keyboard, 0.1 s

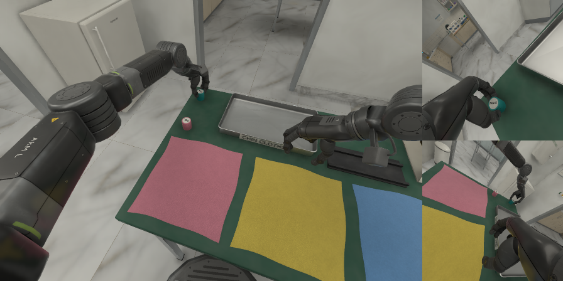R 229 410 281, 0 100 0, -78 0 63, 52, tips 15 13 124, 24 80 125, 6 81 125, -10 40 66, -22 39 60. L -47 483 631, 0 100 0, -56 0 -83, 25, tips 14 -26 124, 24 -66 126, 7 -65 125, -9 -41 58, -21 -40 52. Base. Head 6 49. Camera 517, 0 78 62, 100 1 0

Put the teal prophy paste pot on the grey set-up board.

L> a1 r10 x15 ring -1 -1 0
